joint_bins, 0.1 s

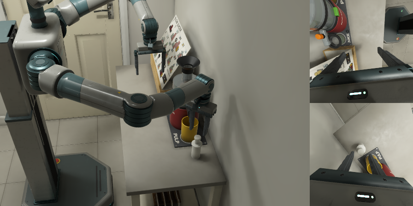R joints 88 39 -95 76 -90 83 -11, 714 -314 177, 0 0 -100, -74 68 0, 58. L joints 107 28 -111 111 -81 73 -8, 547 101 244, 0 0 -100, -100 -5 0, 128. Torso joints 741. Base. Camera 354 -1388 1242, 11 77 -63, 99 -14 0

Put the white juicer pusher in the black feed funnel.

126 128 128 127 127 126 128 115 128 128 128 128 128 128 128 255 128 128 128 128
